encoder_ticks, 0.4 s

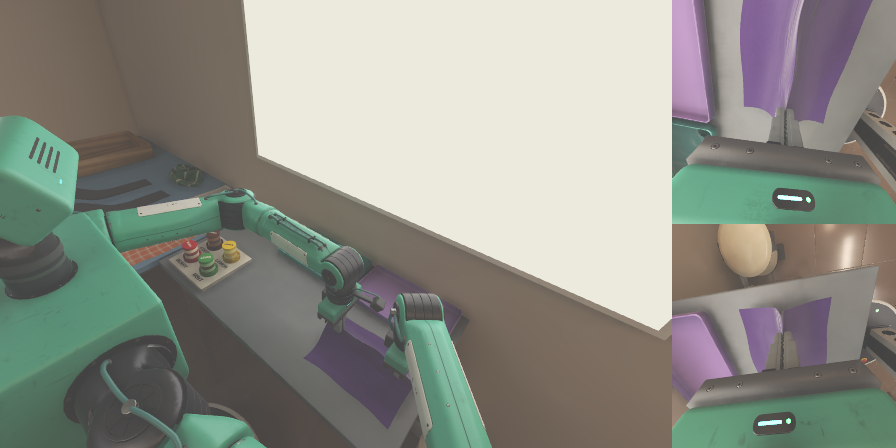R joints 99 79 -100 120 -91 86 -52, 472 -412 75, 4 1 -100, -100 -5 -4, 2. L joints 86 -14 -87 79 83 -93 5, 471 -235 74, 5 0 -100, -100 -4 -5, 2. Torso joints 527. Base. Camera 78 -515 725, 64 51 -57, 65 -76 5
3176,2941,906,3410,1018,3026,1461,2,3030,1894,1062,2949,2988,985,2101,2,527,0,0,2048

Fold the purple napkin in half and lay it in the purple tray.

3237,2920,973,3379,1054,3080,1459,2,3117,1890,1103,2920,3003,944,2074,2,526,0,0,2048
